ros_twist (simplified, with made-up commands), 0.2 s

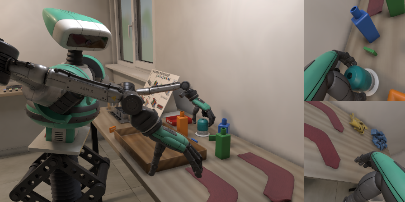R 385 -460 196, 0 0 -100, 100 0 0, 96, tips 15 -12 123, 21 106 124, 4 106 125, -13 107 122, -28 104 102. L 644 282 67, -1 2 -100, -86 52 1, 68, tips 15 -5 124, 24 -88 125, 6 -89 125, -10 -40 66, -21 -39 60. Base. Camera 292 -1121 556, 6 97 -25, 100 -6 -2

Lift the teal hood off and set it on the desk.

right_twist: {linear: {x: 0.000, y: 0.000, z: 0.000}, angular: {x: 0.00, y: 0.00, z: 0.00}}
right_gripper: {position: 0.096}
right_thumb: {thumb_x: 0.000, thumb_y: 0.000, thumb_z: 0.000}
right_index: {index_x: 0.000, index_y: 0.000, index_z: 0.000}
right_middle: {middle_x: 0.000, middle_y: 0.000, middle_z: 0.000}
right_ring: {ring_x: 0.000, ring_y: 0.000, ring_z: 0.000}
right_little: {little_x: 0.000, little_y: 0.000, little_z: 0.000}
left_twist: {linear: {x: 0.001, y: 0.007, z: -0.002}, angular: {x: 0.01, y: 0.02, z: -1.80}}
left_gripper: {position: 0.066}
left_thumb: {thumb_x: 0.003, thumb_y: -0.013, thumb_z: 0.000}
left_index: {index_x: 0.000, index_y: 0.010, index_z: 0.000}
left_middle: {middle_x: 0.000, middle_y: 0.005, middle_z: 0.000}
left_ring: {ring_x: 0.000, ring_y: 0.000, ring_z: 0.000}
left_little: {little_x: 0.000, little_y: 0.000, little_z: 0.000}
cmd_vel: {linear: {x: 0.000, y: 0.000}, angular: {z: 0.00}}
